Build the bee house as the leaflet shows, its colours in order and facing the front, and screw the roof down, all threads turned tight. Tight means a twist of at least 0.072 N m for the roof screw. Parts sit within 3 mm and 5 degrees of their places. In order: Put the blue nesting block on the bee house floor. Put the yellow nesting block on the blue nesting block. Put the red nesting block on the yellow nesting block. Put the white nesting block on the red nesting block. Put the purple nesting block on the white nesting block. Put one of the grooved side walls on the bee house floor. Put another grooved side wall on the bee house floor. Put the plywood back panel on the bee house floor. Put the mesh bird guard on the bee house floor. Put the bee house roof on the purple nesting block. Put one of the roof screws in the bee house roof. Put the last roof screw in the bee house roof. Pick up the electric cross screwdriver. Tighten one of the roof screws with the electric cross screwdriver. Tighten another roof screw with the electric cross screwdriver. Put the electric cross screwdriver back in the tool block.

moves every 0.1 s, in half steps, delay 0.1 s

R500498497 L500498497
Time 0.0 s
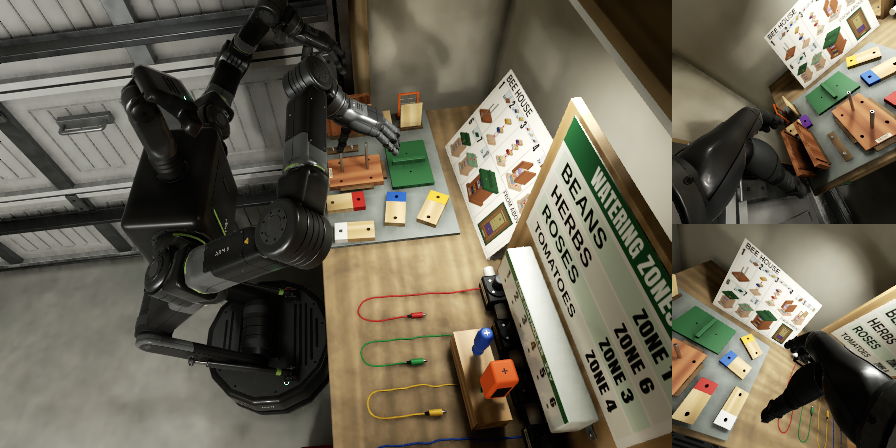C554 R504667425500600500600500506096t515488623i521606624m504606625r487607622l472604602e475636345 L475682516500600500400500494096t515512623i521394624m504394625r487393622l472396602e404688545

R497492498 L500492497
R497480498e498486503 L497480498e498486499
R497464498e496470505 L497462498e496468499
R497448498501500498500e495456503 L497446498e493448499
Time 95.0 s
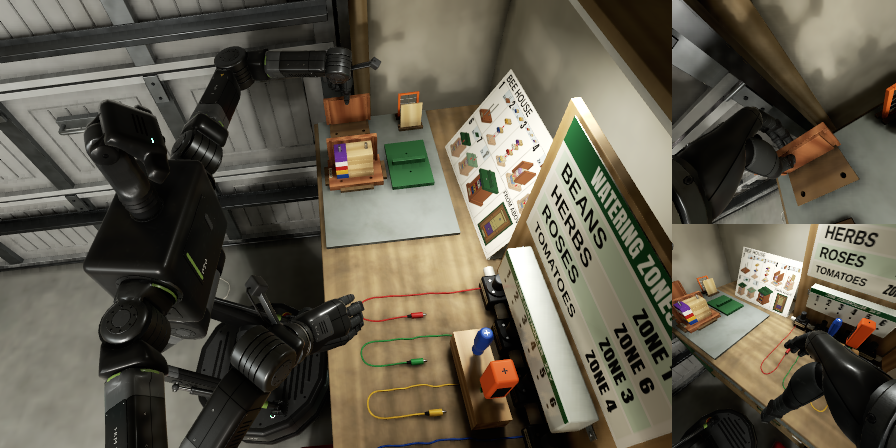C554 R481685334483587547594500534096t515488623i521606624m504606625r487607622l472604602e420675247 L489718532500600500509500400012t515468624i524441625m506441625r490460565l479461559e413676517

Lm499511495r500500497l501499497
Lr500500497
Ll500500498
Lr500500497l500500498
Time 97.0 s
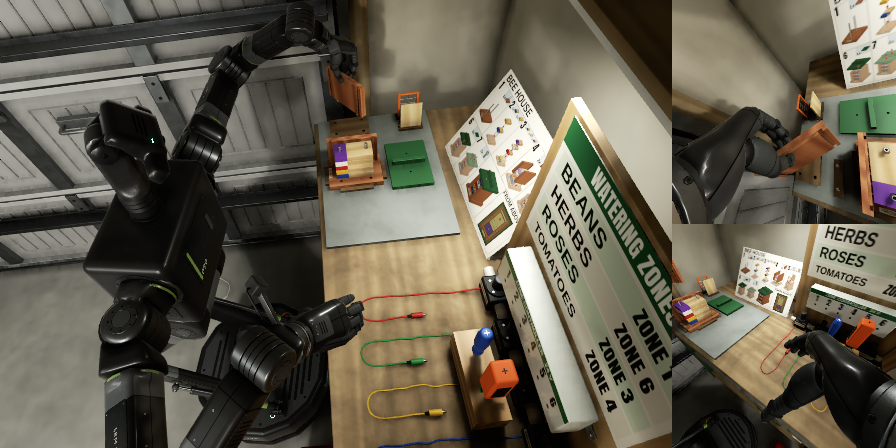C554 R481685334483587547594500534096t515488623i521606624m504606625r487607622l472604602e420675247 L491682507500600500419500442011t515467624i523441625m506442625r490458556l478458551e410675517

L505494448500566500500
L504494450499566502500
L504496450497566500500
L504496450498566499500
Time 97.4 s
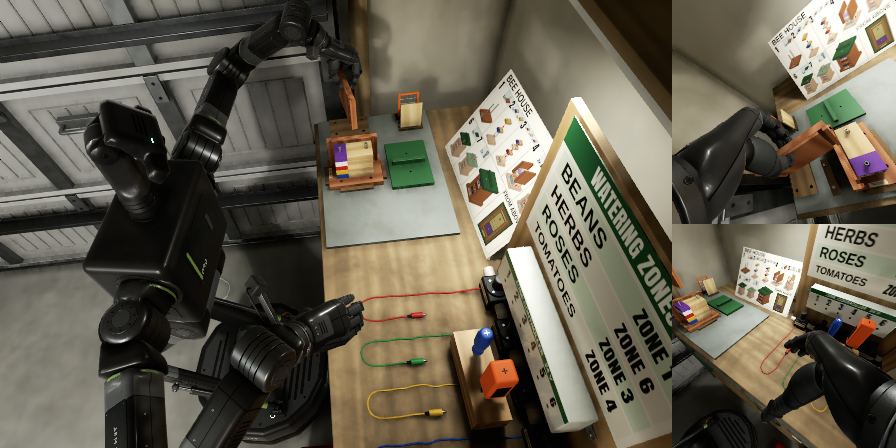C554 R481685334483587547594500534096t515488623i521606624m504606625r487607622l472604602e420675247 L492681497500600500401500483011t515467624i523441625m506442625r490458556l478458551e408676518

L504494450498568499500
L504494450500568500500t500481493m499512494r500499499
L504494450500566500500
L505496448500566500500
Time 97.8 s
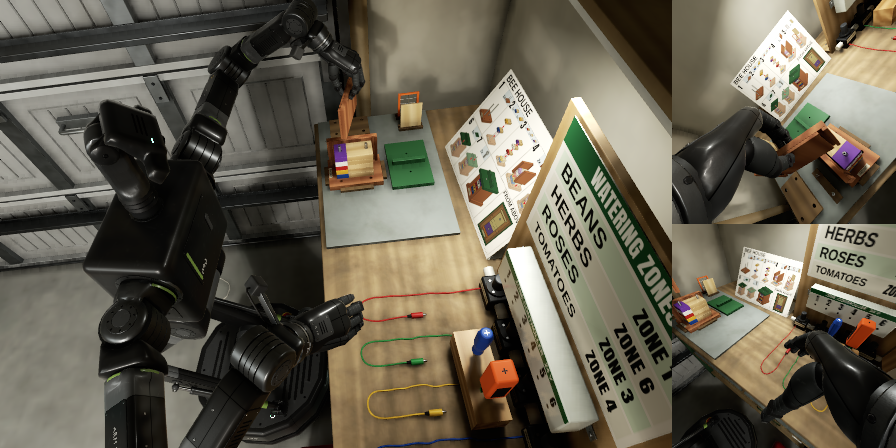C554 R481685334483587547594500534096t515488623i521606624m504606625r487607622l472604602e420675247 L493680488500600500404500529011t515467624i523441625m506442625r490457556l478458551e409675517

Re501500498 L505496448500566500500e521472496
L505498448500566500500e525468491
L504498450500566500500e527464491
L504502450499566502500
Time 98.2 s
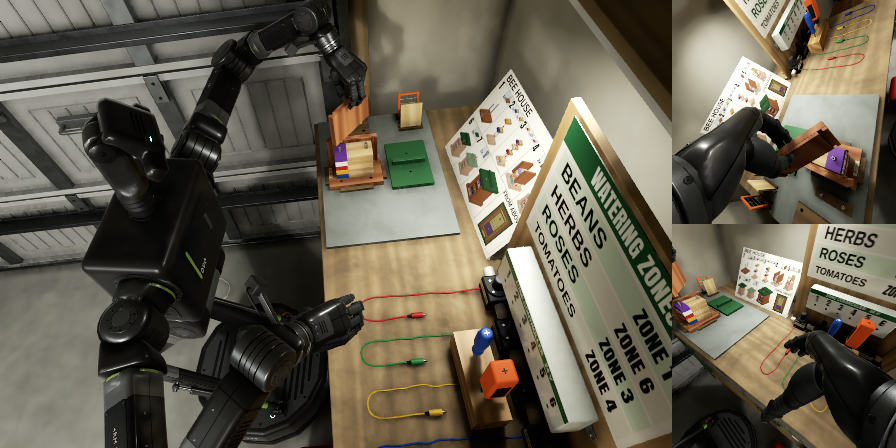C554 R481685334483587547594500534096t515488623i521606624m504606625r487607622l472604602e420675247 L494680478500600500427500568011t514467624i523441625m506442625r490457556l478458551e414670517

L505498448499566502500
L505502448500566500500
L503502447498566499500
L503520454498558499500
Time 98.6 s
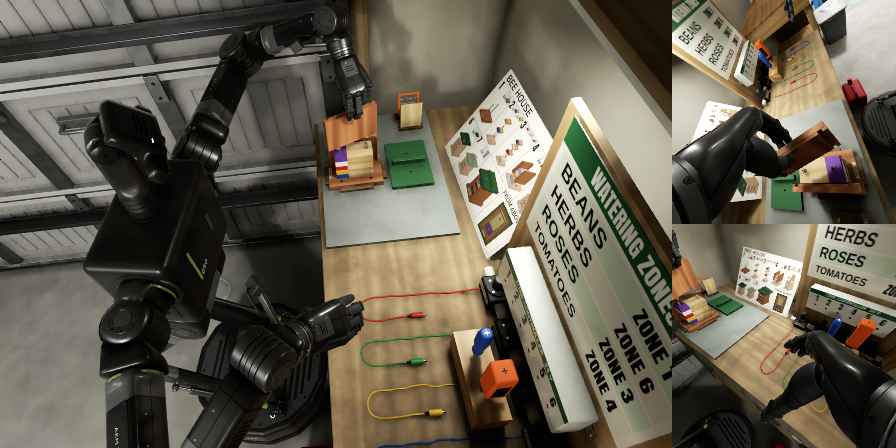C554 R481685334483587547594500534096t515488623i521606624m504606625r487607622l472604602e421676247 L495681468500600500464500593011t514467624i523441625m506442625r490457556l478458551e422663514

L503552464500546500500
L500584480500526500500
L499604492500512500500e491526508
L498602503e484528510
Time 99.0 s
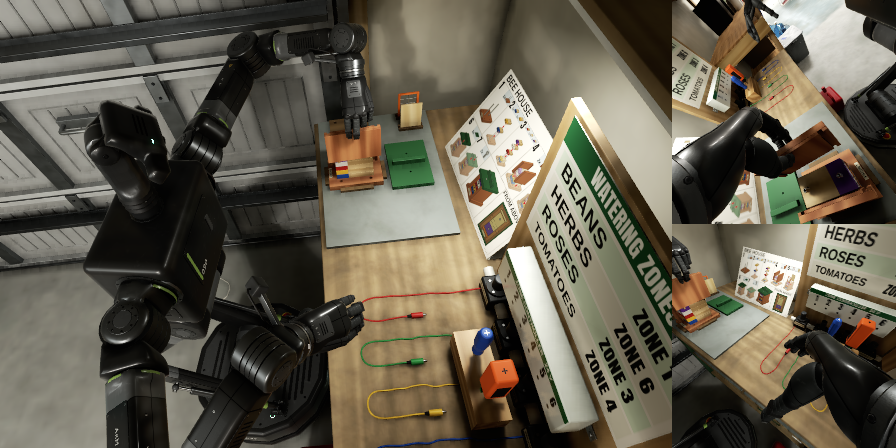C554 R481685334483587547594500534096t515488623i521606624m504606625r487607622l472604602e421676247 L495692461500600500491500600011t514467624i523441625m506442625r490457556l478458551e428663512

L498590506e485524509
L498570506
L499550507
L499532507
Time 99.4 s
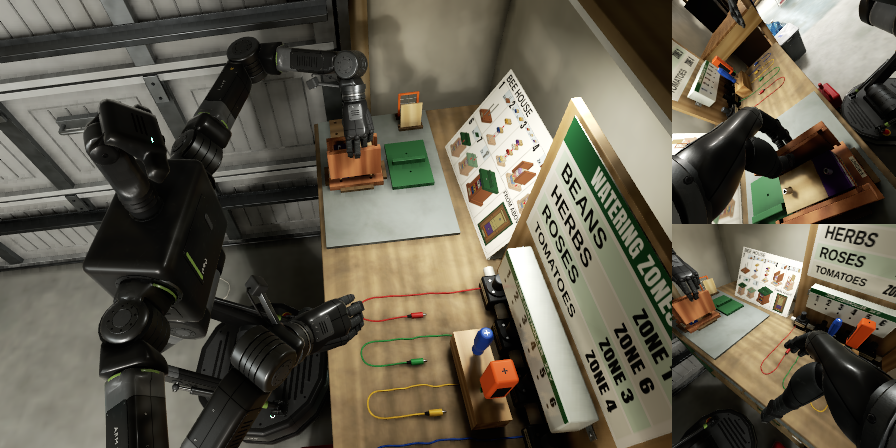C554 R481685334483587547594500534096t515488623i521606624m504606625r487607622l472604602e421676247 L495710463500600500491500600011t514467624i523441625m506442625r490457556l478458551e425668513

L500514503
L498502499
hold
hold
hold
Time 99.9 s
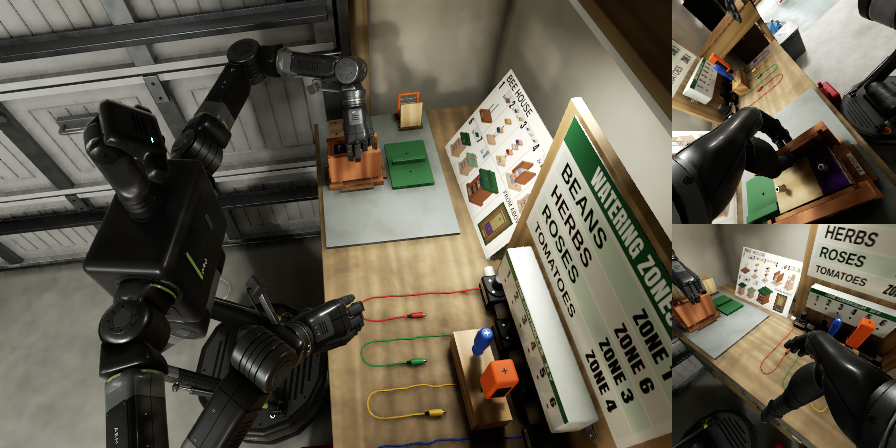C554 R481685334483587547594500534096t515488623i521606624m504606625r487607622l472604602e421676247 L495713463500600500491500600011t514467624i523441625m506442625r490457556l478458551e425669514

Lt499481494i499508497m499513493
L500498500
L500498503499502502500
L499500504499504502500
L499500504
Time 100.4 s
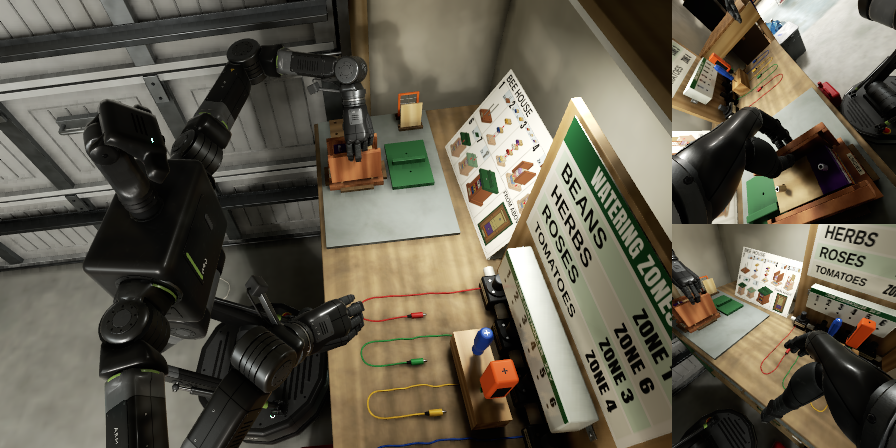C554 R481685334483587547594500534096t515488623i521606624m504606625r487607622l472604602e421676247 L495713464500600500491500600011t514468624i523442625m505443625r490457556l478458551e425669514

L498502503500504500500
L498504503
L499506502
L500508500
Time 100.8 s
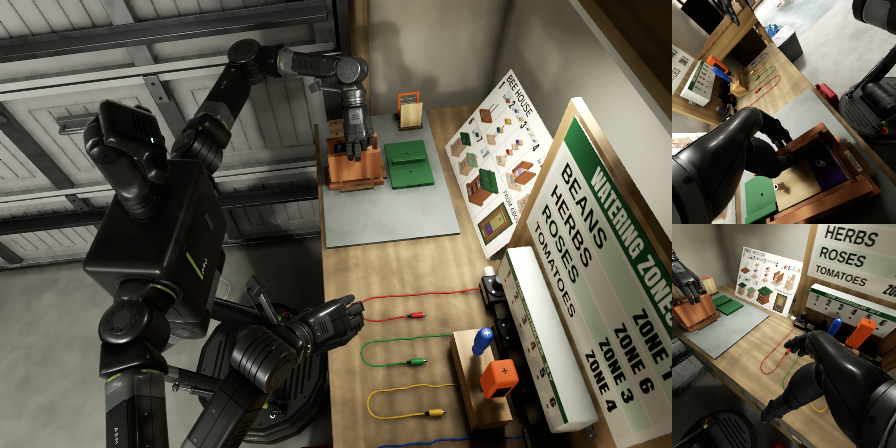C554 R481685334483587547594500534096t515488623i521606624m504606625r487607622l472604602e421676247 L495714464499600499494501600011t514468625i523442625m505443625r490457556l478458551e425669514

L500506500t500490497i500504499m500506497
L500498500t500499500i500499500m500500501
Lt500501500m500499500
Lt500501500i500498500m500498500
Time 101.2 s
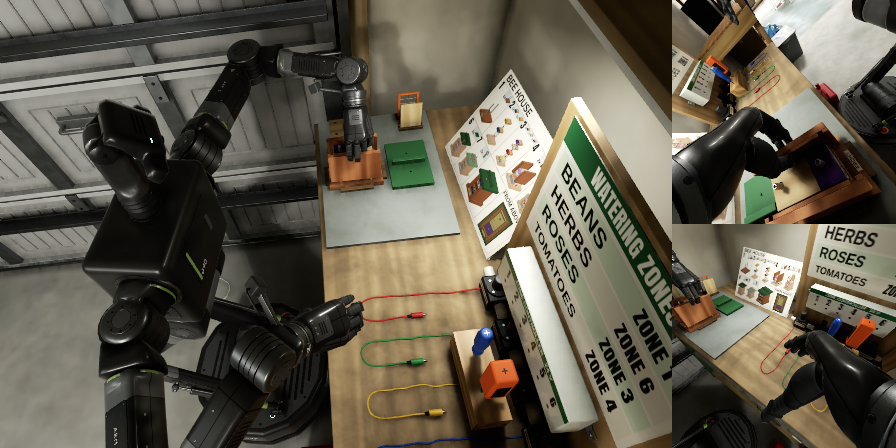C554 R481685334483587547594500534096t515488623i521606624m504606625r487607622l472604602e421676247 L495714465499600499494501600012t513469625i523442625m505442625r490457556l478458551e425669514

Lt500502500i500498500m500498500
Lt500502500i500497500m500497500
Lt501506499i500493500m500492500r500502504l500501503
Lt501504500i500493500m501492500r500501504
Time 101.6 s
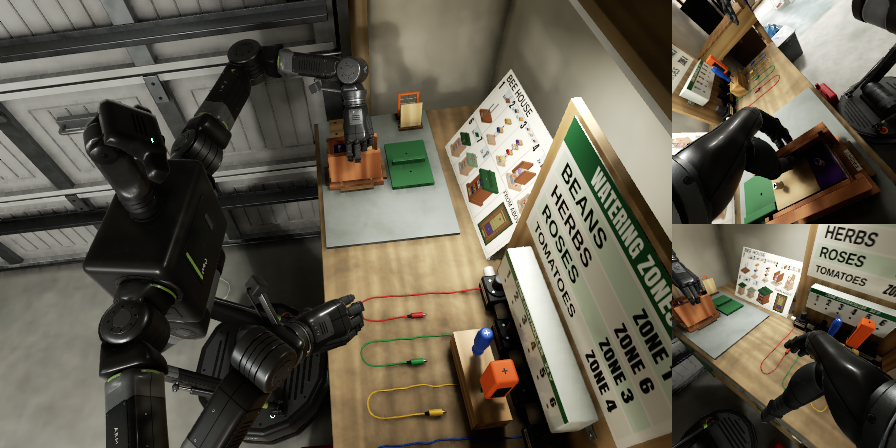C554 R481685334483587547594500534096t515488623i521606624m504606625r487607622l472604602e421676247 L495714465499600499494501600018t513472625i523438625m505439625r490457556l478458551e425669514

Lr500502507l501502506
hold
L498496499r500500504l500500503
L498492499r500500502l500500502
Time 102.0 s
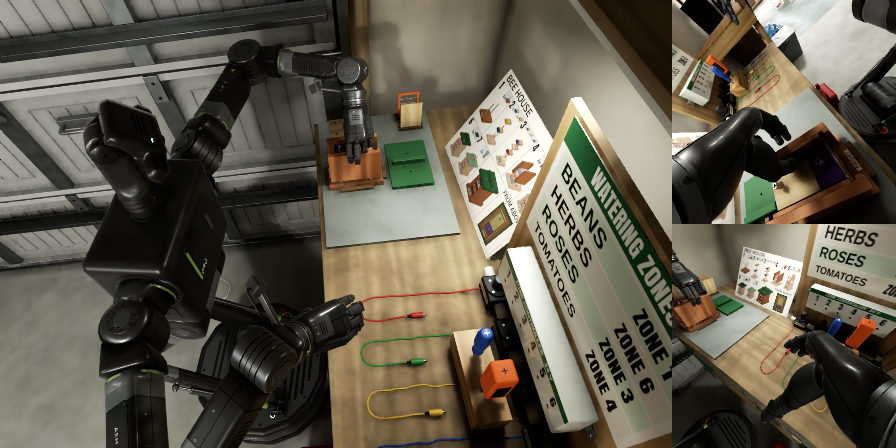C554 R481685334483587547594500534096t515488623i521606624m504606625r487607622l472604602e421676247 L495714465499600499494501600028t514475625i523432625m506432625r490459563l479461557e425669514

L498490499r500500502l500500502
hold
Lr500500502
Lr500501501
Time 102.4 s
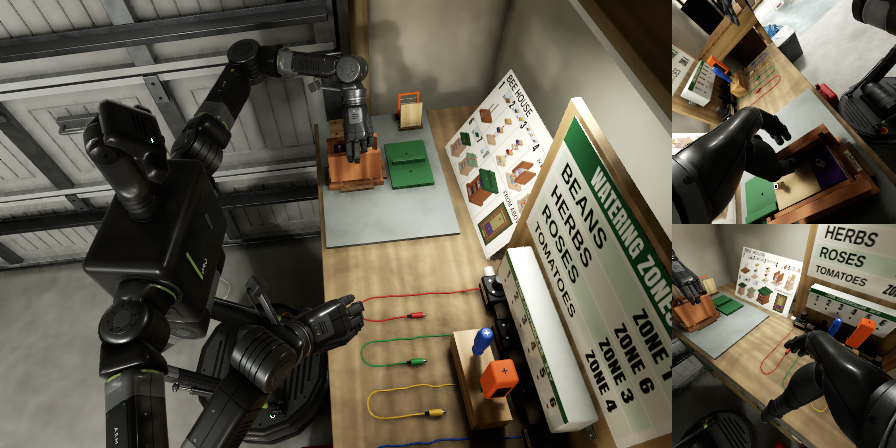C554 R481685334483587547594500534096t515488623i521606624m504606625r487607622l472604602e421676247 L495713465499600499494501600028t514475625i523432625m506432625r490459565l478461559e425669514

Ll501500501
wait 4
L499502502498500499500
L500504503496498499500
L500506503494498498500
L500504503494498498500
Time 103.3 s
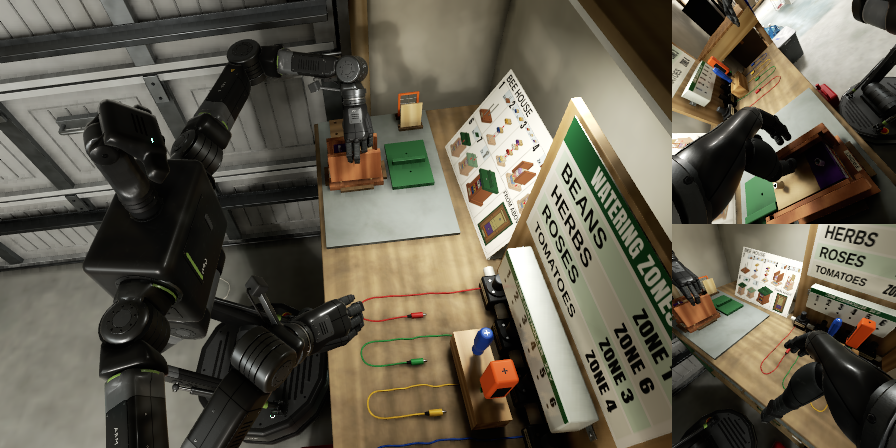C554 R481685334483587547594500534096t515488623i521606624m504606625r487607622l472604602e421676247 L495714465500600498494502600028t514475625i523432625m506432625r490460566l479461560e424670514

hold
hold
hold
Lt501493500i501504500m500505500
hold
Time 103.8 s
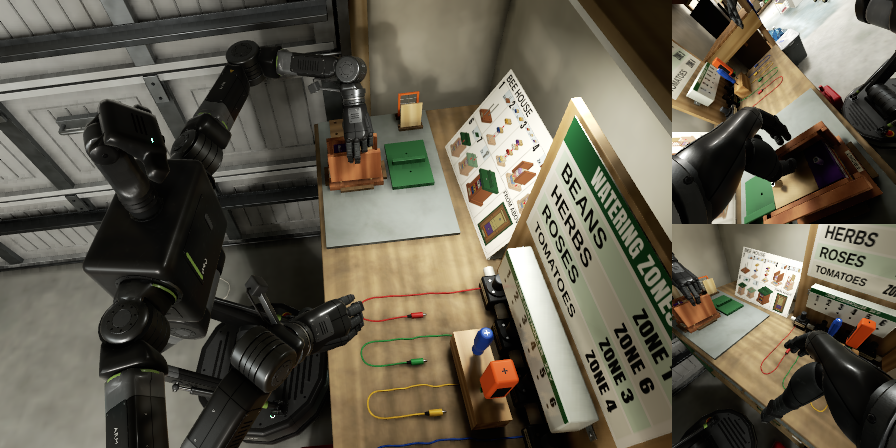C554 R481685334483587547594500534096t515488623i521606624m504606625r487607622l472604602e421676247 L495714465501600495493505600028t514475625i523432625m506432625r490460566l479461560e424670514

Lt501493500i500504500m500505500
Lt500494499i500504500m500505500
Lt500494500i500504500m500505500
Li500504500m500505500
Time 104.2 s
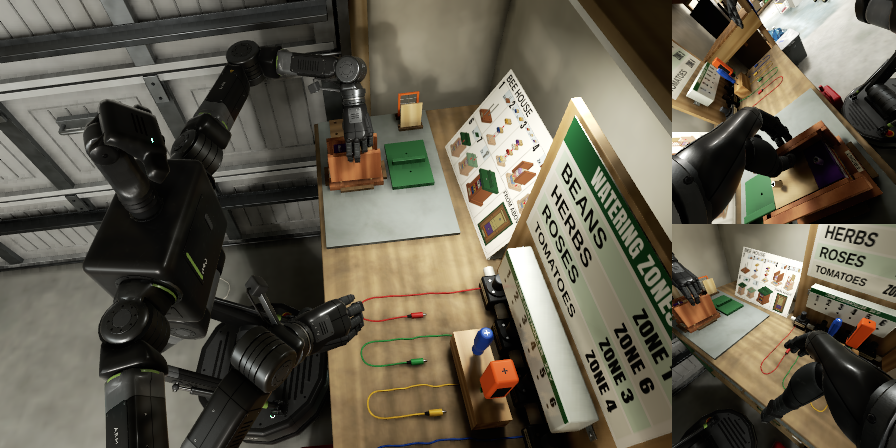C554 R481685334483587547594500534096t515488623i521606624m504606625r487607622l472604602e421676247 L495714465501600495493505600016t515468625i524437625m506437625r490460566l479461560e424670514

Lt500501500m500500499
Lt500492497i499503499m500504498l500500499
Lt501484494i499506498m500507497r500500497l500500497
Lt502478492i498508497m500510496
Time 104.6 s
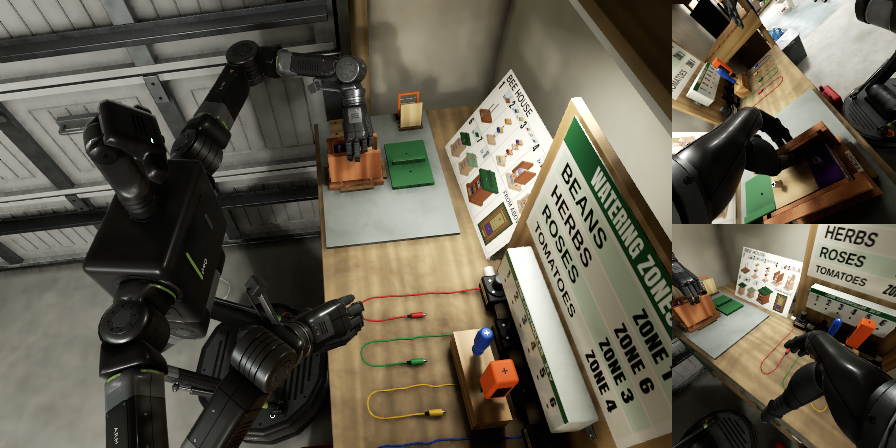C554 R481685334483587547594500534096t515488623i521606624m504606625r487607622l472604602e421676247 L495714465501600496493505600013t515468625i524439625m506439625r490460566l479461560e424670514

Lr500500497
Li499509497m499510496r500500497l501499498
Li499509497l501499498
Lr500500497l501499498
Lr500500497l500500498
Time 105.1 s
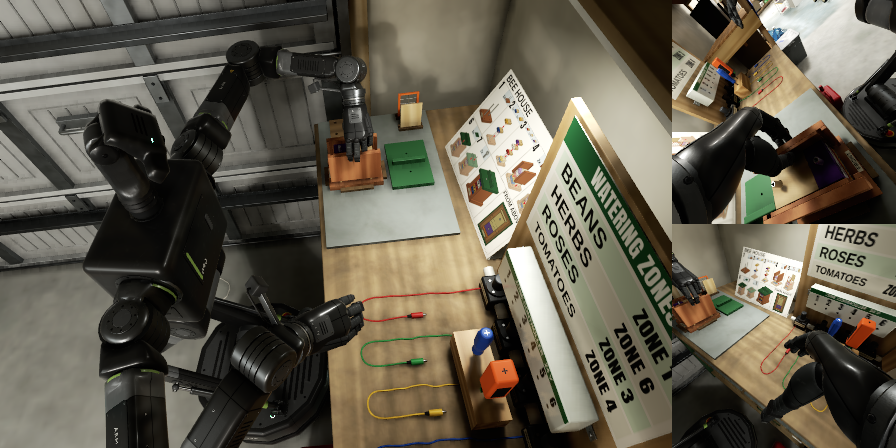C554 R481685334483587547594500534096t515488623i521606624m504606625r487607622l472604602e421676247 L495714465501600495493505600011t515465624i524439625m506440625r490460561l479460555e424670514

hold
L500494497502500501500r500499497l500500498
L501492496504498501500
L501492496504498501500
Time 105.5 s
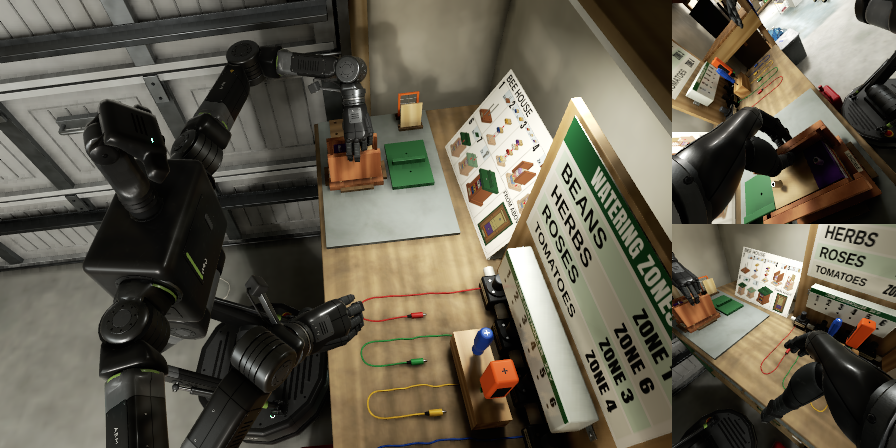C554 R481685334483587547594500534096t515488623i521606624m504606625r487607622l472604602e421676247 L495714465500600496493504600011t515465624i524439625m506440625r490460558l479460553e424670514

L499494494506498499500r500499499l500499498
L499496494507500501500
L499496494507500501500
Lr499499499
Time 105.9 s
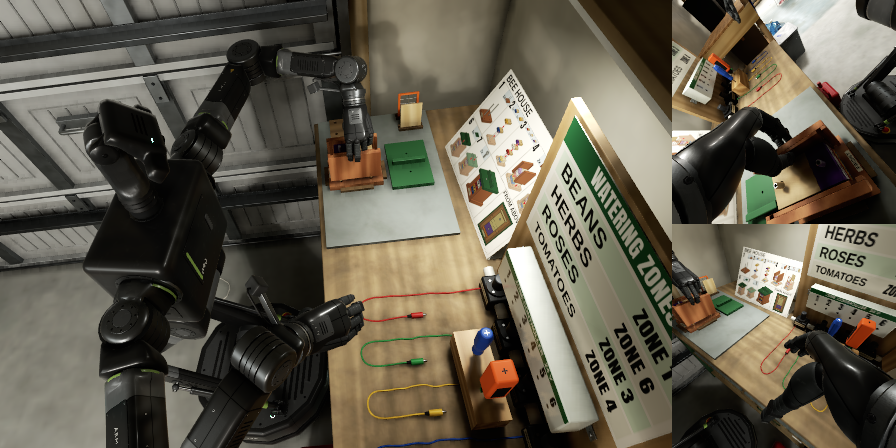C554 R481685334483587547594500534096t515488623i521606624m504606625r487607622l472604602e421676247 L495714465500600500492500600011t515465624i524439625m506440625r490459557l478459551e424670514

hold
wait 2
L498498499498500499500
L498500499
L499504502497502498500
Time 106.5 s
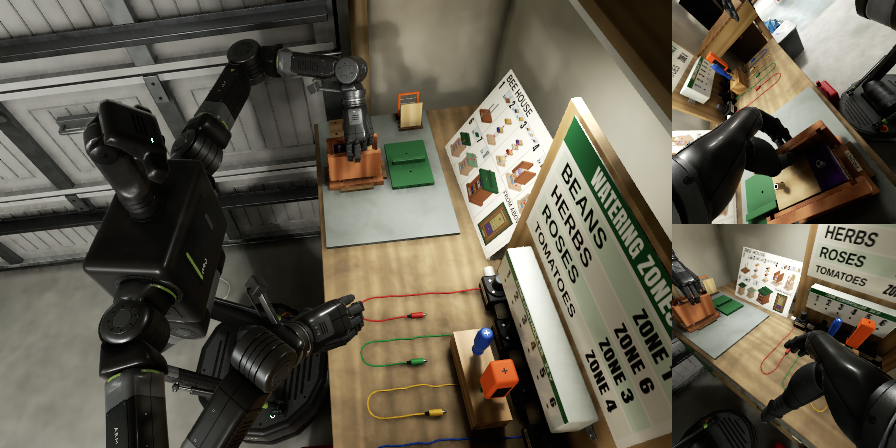C554 R481685334483587547594500534096t515488623i521606624m504606625r487607622l472604602e421676247 L495713464500600501492499600011t515465624i524439625m506440625r490458556l478459551e425669514

L499506502
L499506502
L498506499
hold
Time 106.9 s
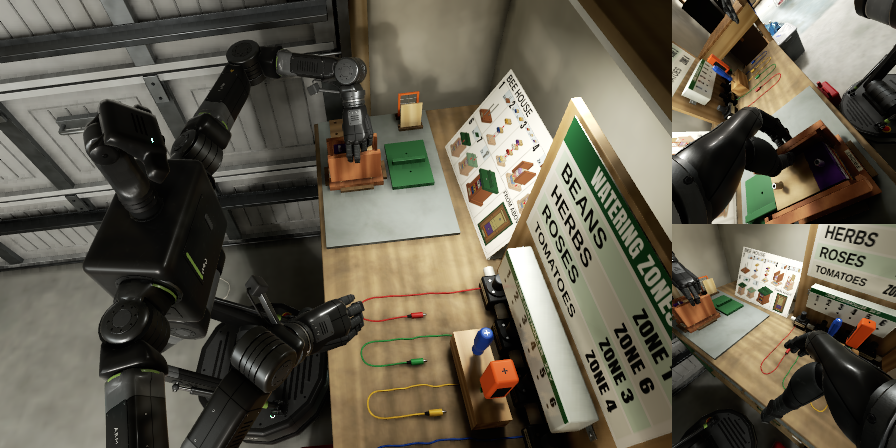C554 R481685334483587547594500534096t515488623i521606624m504606625r487607622l472604602e421676247 L495715465501600500493500600011t515465624i524439625m506440625r490458556l478459551e424670514

hold
hold
Lt501485495i499507498m500508497r500499500
Lt500495498i500502499m500503499
Lt500501500i500499500m500499500r500501500
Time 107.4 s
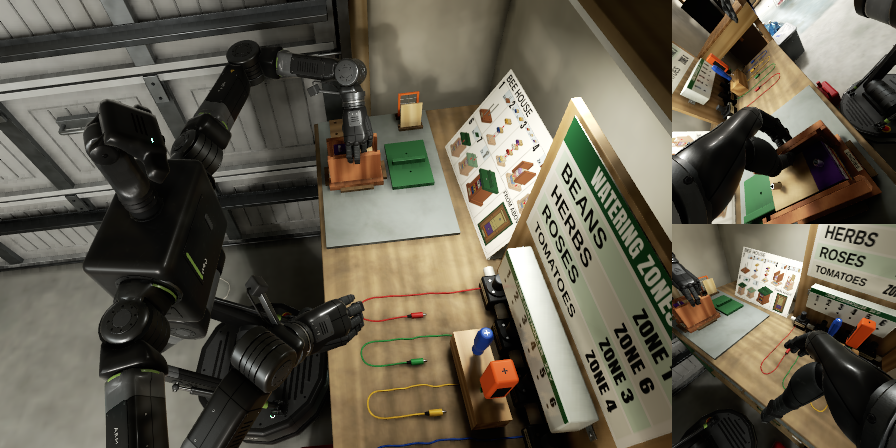C554 R481685334483587547594500534096t515488623i521606624m504606625r487607622l472604602e421676247 L495715465501600500493500600011t515465624i524439625m506439626r490458556l478459551e424670514

Lt500501500i500499500m500499500r500501500
Lt500501500i500498500m500498500
Lt500502500i500497500m500498500
Lt500506500i500494500m500495500r500500501l500501501
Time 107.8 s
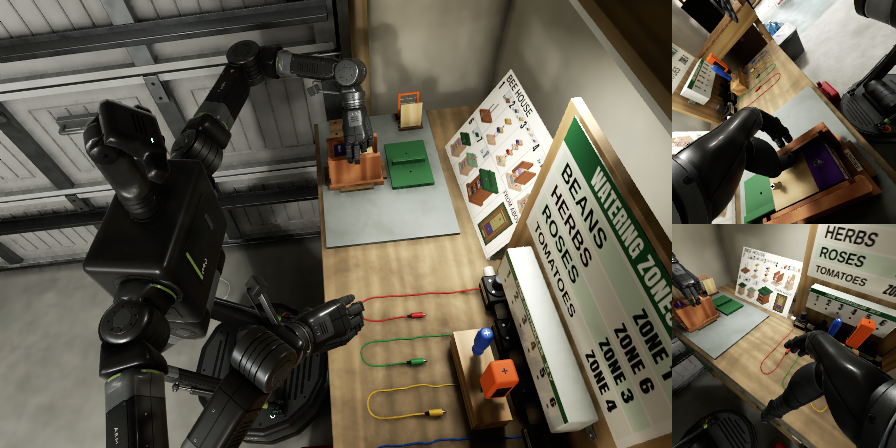C554 R481685334483587547594500534096t515488623i521606624m504606625r487607622l472604602e421676247 L495715465501600500493500600015t515468625i524437625m506438626r490459556l478459551e424670514

Lt500507500m500494500r500501502l501503503
Lr500501506l500502505
Lr500501504
Lr500500503l500500503
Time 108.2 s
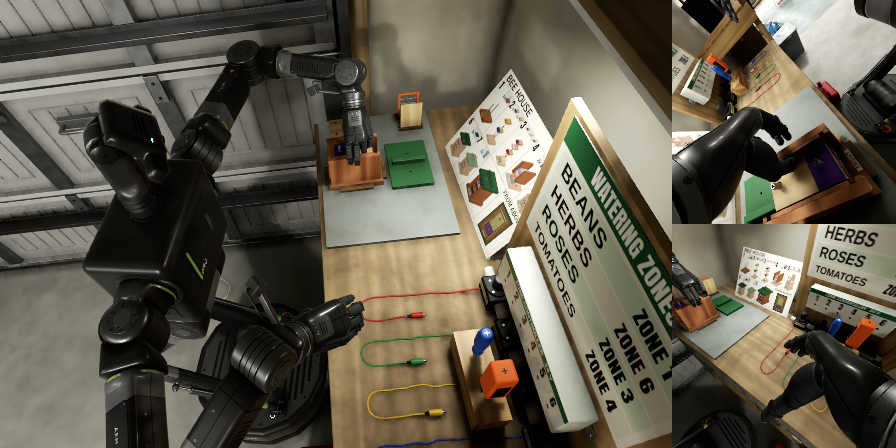C554 R481685334483587547594500534096t515488623i521606624m504606625r487607622l472604602e421676247 L495715465501600500493500600028t515474624i524432625m506432626r490460560l478461554e424670514

Lr500500502l500499503
Lr500500502
Lr500500502l501500502
Lr500500502
Lr500500502l501500501
Lr500500502l500500501
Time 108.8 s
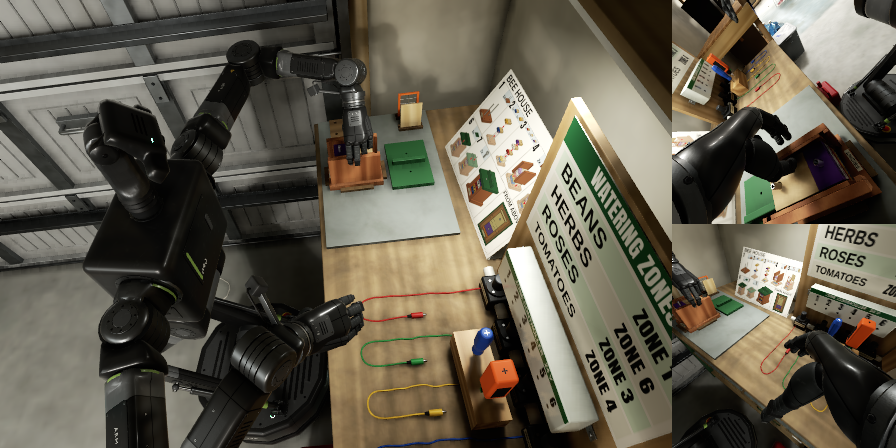C554 R481685334483587547594500534096t515488623i521606624m504606625r487607622l472604602e421676247 L495715465501600500493500600028t515475624i524432625m506431626r490460564l479461559e424670514

Ll500500501
L500488500
L503470502500496500500
L513458515501484498500t500503500i500496500m500497499
L530464536501464496500
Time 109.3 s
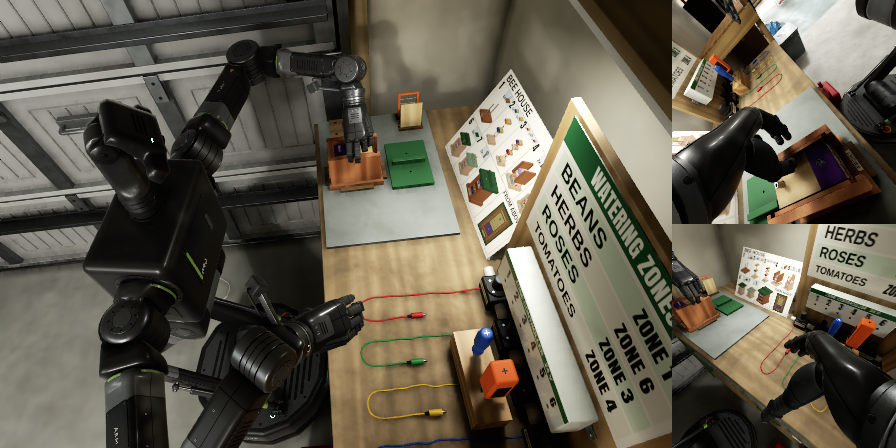C554 R481685334483587547594500534096t515488623i521606624m504606625r487607622l472604602e421676247 L495712465501600500491500600028t515475624i524432625m506431626r490460566l478461560e424670514

L544478555501448496500t500505500i500495500m500495500
L551490565501440496500t500505500i500495500m500495500
L554498568504436495500t500505500
L554500568504436495500t500506500i500494500m500494500
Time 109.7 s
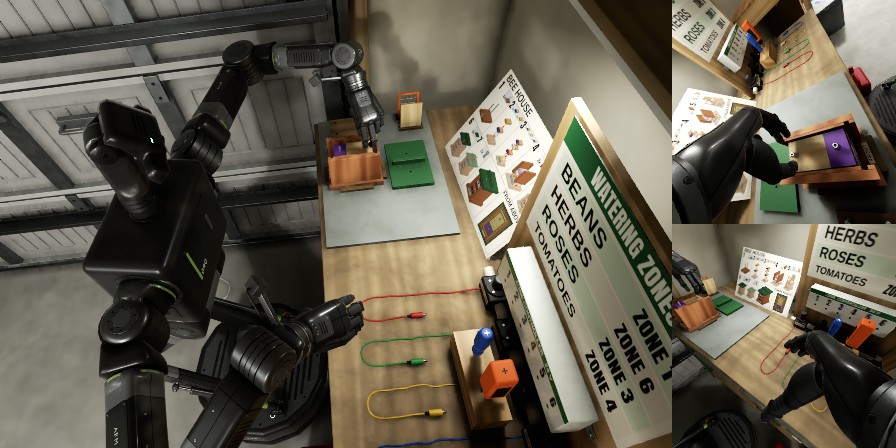C554 R481685334483587547594500534096t515488623i521606624m504606625r487607622l472604602e421676247 L504708476503600501457500590040t515480624i524425625m506426625r490460566l478461560e421671515

L555500566504436495500t500504500i500497500m500497500
L555498566504436495500t500507500i500493500m500493500e500492497
L555498566507436495500t500503500i500497500m500497500
L555498566507436495500t500508500i500492500m500492500
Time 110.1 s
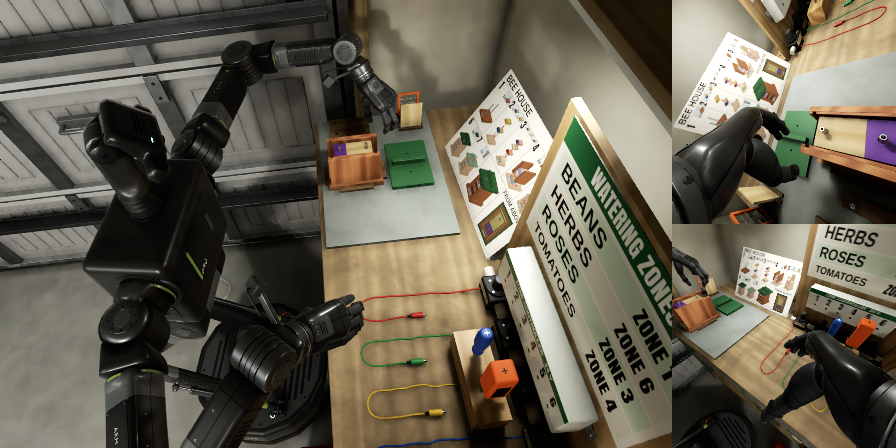C554 R481685334483587547594500534096t515488623i521606624m504606625r487607622l472604602e421676247 L515708490504600505423500564052t515487625i524419625m506420625r490460566l478461560e420671515

L556500564505436497500t501503500i500498500m500497500
L556500564507436498500t501508500i500493500m500492500
L558500566507438498500t500503500i500497500m500497500
L558502568507438498500t500508500i500492500m500492500
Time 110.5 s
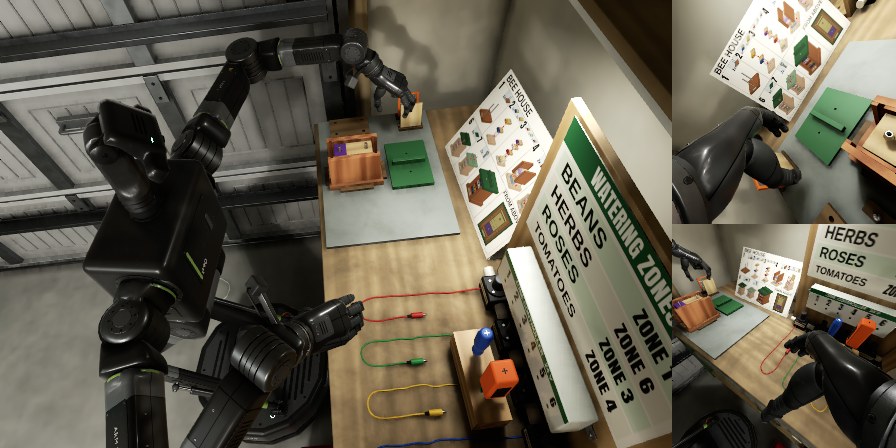C554 R481685334483587547594500534096t515488623i521606624m504606625r487607622l472604602e421676247 L526709503502599510403500525065t515493625i524414626m506413625r490460566l478461560e424668514

L558512568506448499500t500504500i500497500m500497500e554476476
L558526568506464499500t500507500i500494500m500494500e557482473
L550532559504480501500t500504500e551494474
L537532544503492500500e542500479
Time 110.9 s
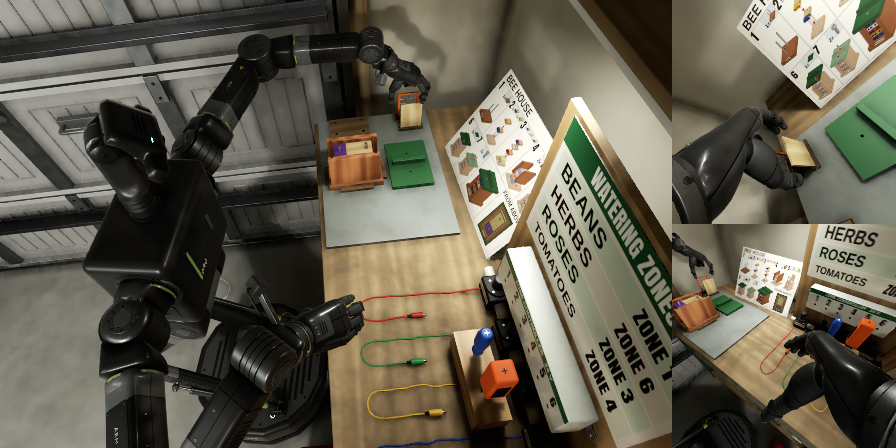C554 R481685334483587547594500534096t515488623i521606624m504606625r487607622l472604602e421676247 L537712517499599513400500494077t515500625i524407626m506407625r490460566l478461560e434664510

L522520524e525502487
L509508512
hold
hold
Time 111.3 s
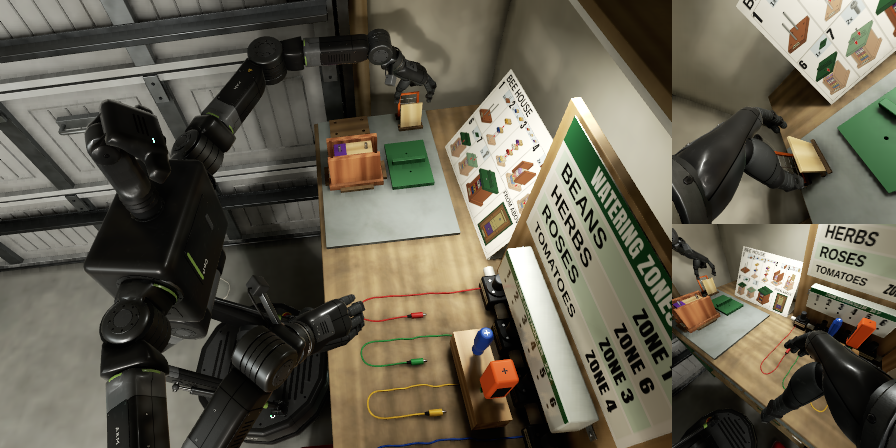C554 R481685334483587547594500534096t515488623i521606624m504606625r487607622l472604602e421676247 L541716522499599514400500492081t515501625i524406626m506405625r490460566l478461560e440665507

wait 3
Li499499500m500501500
Lt500503500i497496500m499514497
Lt500506499i494493499m498539482
Lt500509499i493491499m499545464
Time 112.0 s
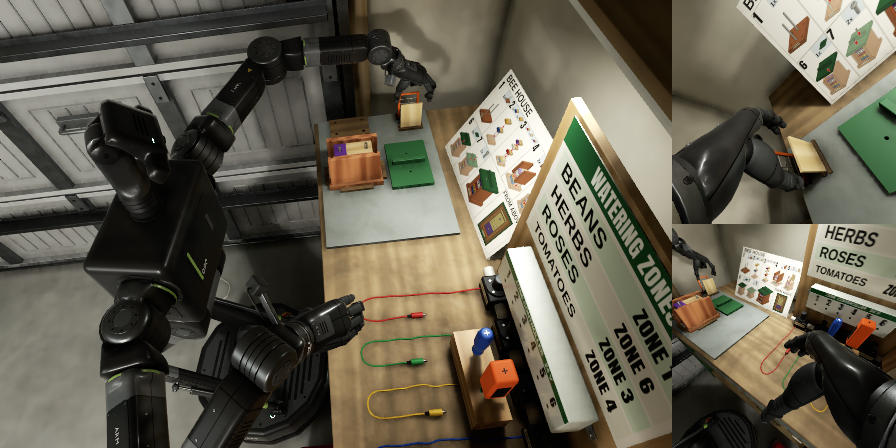C554 R481685334483587547594500534096t515488623i521606624m504606625r487607622l472604602e421676247 L541716522499599514400500492080t515503625i522403626m506413624r490460566l478461560e440665507

Lt500508498i494493498m501536458
Lm502515470
hold
Lm500501494
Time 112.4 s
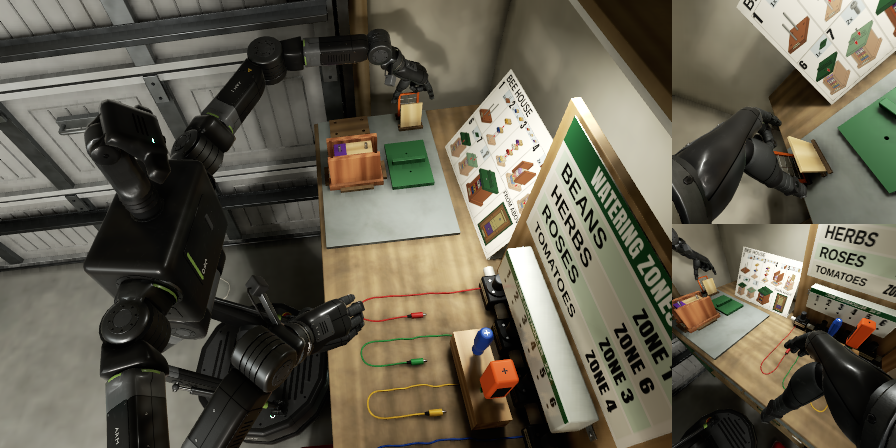C554 R481685334483587547594500534096t515488623i521606624m504606625r487607622l472604602e421676247 L541716522499599514400500492071t515511623i515395624m506456580r490460566l478461560e440665507

Lt500501500m500500495
hold
hold
hold
hold
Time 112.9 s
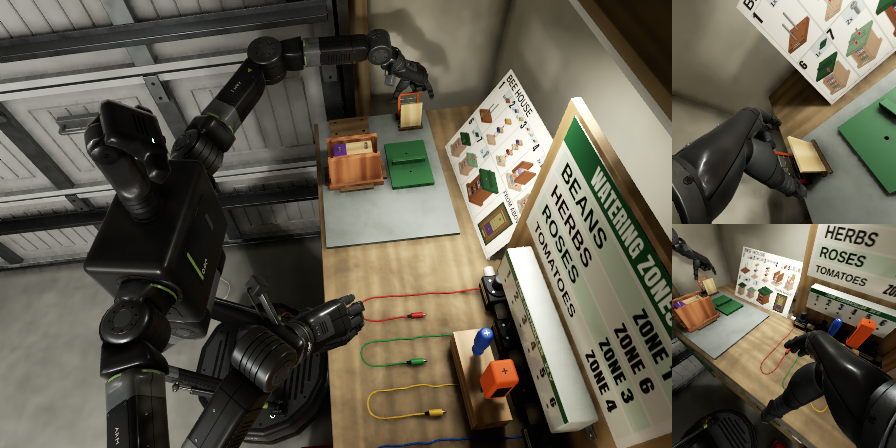C554 R481685334483587547594500534096t515488623i521606624m504606625r487607622l472604602e421676247 L541716522499599514400500492072t515512623i515395624m506456574r490460566l478461560e440665507

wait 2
L498508496t500491502i500509502
L498520496i500510503
L497526498t500486503i500514503m500500498r500500498l501500498
L497524500t500495500i500505500m499500500r500500501l501500500
Lt500497500i500502500m499500500r500500501
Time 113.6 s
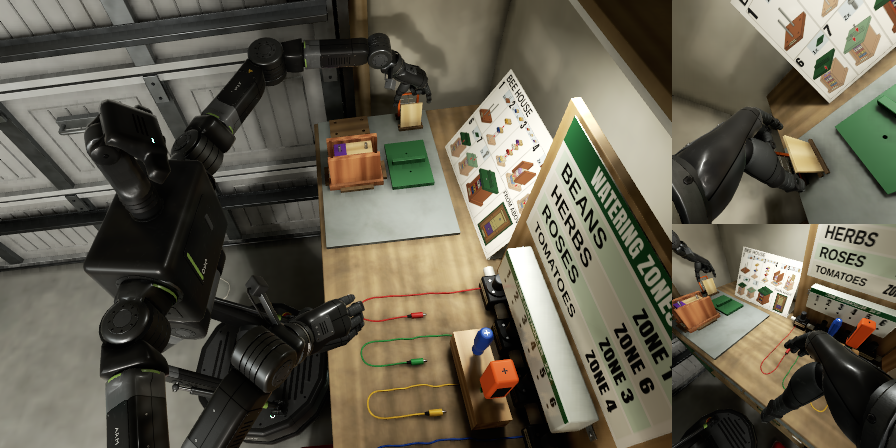C554 R481685334483587547594500534096t515488623i521606624m504606625r487607622l472604602e421676247 L541719522499599514400500492058t515504625i515404626m506456574r490460565l479461559e440666507

L498504499t500493501i500506501m500500498r500500499l500500499
Lt500500499i500498499m501500500r500500501l500500501
Lt500498500i500502500r500500499l500501500
Lt500505499i500494499m500500502r500500501l500500501
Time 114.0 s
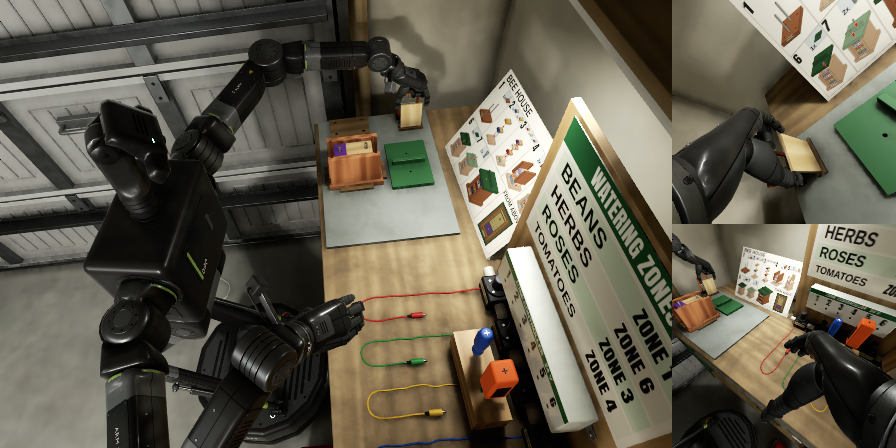C554 R481685334483587547594500534096t515488623i521606624m504606625r487607622l472604602e421676247 L541721522499599514400500492048t515497626i515410627m506456572r490460565l479461559e440666507

Lt500498499i500502499
Li500502499
hold
Lt500495500i500505500
Lt500494500i500506500
Lt500494500i500506500
